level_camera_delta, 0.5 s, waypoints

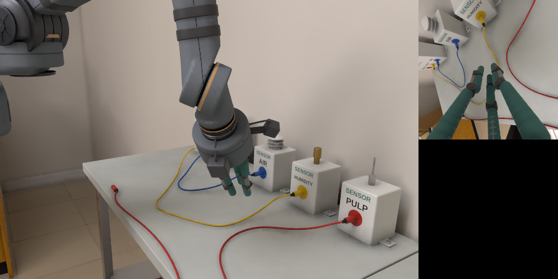R 67 307 724, 24 80 55, 75 21 -63, 22. Base. Camera 403, 0 27 96, 100 -1 0

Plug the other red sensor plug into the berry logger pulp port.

R324510572502441508500 B500500500
